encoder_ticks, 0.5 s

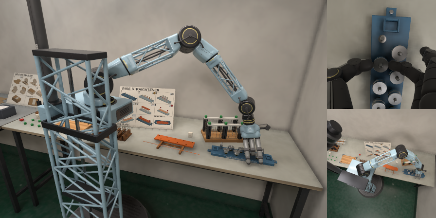R joints 50 61 -24 84 35 27 84, 394 -765 34, 3 -26 -97, -99 -13 0, 31, tips 0 -30 158, 30 95 176, 0 25 160, -30 94 176. Torso joints 576. Base. Camera -694 -687 653, 85 38 -36, 41 -91 2
2613,2746,1777,3000,2442,2353,3001,31,0,-30,158,30,95,176,0,25,160,-30,94,176,576,0,0,2048

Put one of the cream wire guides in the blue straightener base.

2600,2681,1771,3076,2438,2343,2987,46,0,-35,158,30,120,161,0,33,160,-30,119,162,576,0,0,2048
